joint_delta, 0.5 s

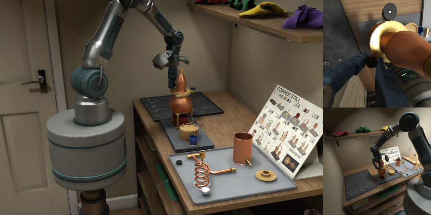R joints -30 27 106 -6 56 -117, 464 223 228, -10 -15 -98, -50 -85 17, 26. Torso joints 272. Base. Camera -52 -1566 825, 23 90 -36, 97 -26 -2

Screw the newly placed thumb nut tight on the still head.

R511504493540513674515 B500500500
